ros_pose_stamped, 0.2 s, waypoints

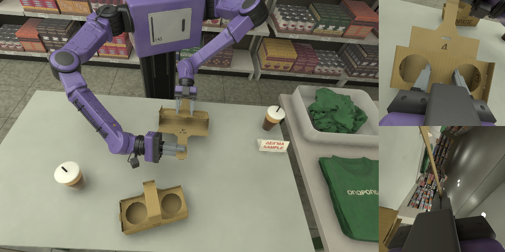R 680 -168 160, 52 85 7, -48 23 85, 5. L 472 -66 66, 75 -36 -55, -43 -90 0, 52. Base. Camera 981 -317 767, -51 28 -81, 40 91 7
right_pose: {position: {x: 0.6798, y: -0.1683, z: 0.1604}, orientation: {x: -0.002, y: 0.682, z: 0.621, w: 0.386}}
right_gripper: {position: 0.0055}
left_pose: {position: {x: 0.4717, y: -0.0662, z: 0.0660}, orientation: {x: 0.858, y: -0.197, z: 0.463, w: 0.104}}
left_gripper: {position: 0.0517}
base: {forward: 0.0000, left: 0.0000, turn_left: 0.000}

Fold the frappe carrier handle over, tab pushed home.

right_pose: {position: {x: 0.6779, y: -0.1674, z: 0.1621}, orientation: {x: -0.018, y: 0.681, z: 0.610, w: 0.403}}
right_gripper: {position: 0.0000}
left_pose: {position: {x: 0.4750, y: -0.0674, z: 0.0642}, orientation: {x: 0.866, y: -0.197, z: 0.447, w: 0.104}}
left_gripper: {position: 0.0424}
